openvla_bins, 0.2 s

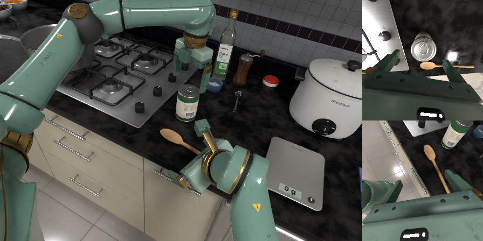R 24 94 570, -36 4 93, 74 -60 31, 110. L 26 -130 741, -10 73 67, 68 54 -49, 110. Camera 1455, 10 -73 -68

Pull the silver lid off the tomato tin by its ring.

128 128 128 128 128 128 255 128 135 135 128 126 126 232
